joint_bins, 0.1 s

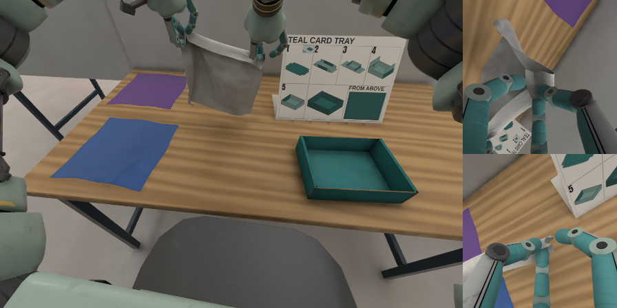R joints 115 6 -94 68 -128 97 4, 666 12 1077, 59 0 -81, -70 -51 -51, 16, tips 0 -6 145, 26 15 146, -8 9 146. L joints 115 35 -86 79 -132 104 72, 663 231 1120, 59 1 -81, 39 87 30, 15, tips 0 5 144, 25 -15 146, -10 -7 145. Torso joints 246. Base. Head 9 49. Camera 104 13 1279, 65 10 -75, 15 -99 0

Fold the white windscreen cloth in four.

128 128 128 128 128 128 128 2 128 128 128 128 128 128 128 128 128 128 127 128 128 128 128 128 0 128 128 128 128 128 128 128 128 128 128 128 128 128 128 128
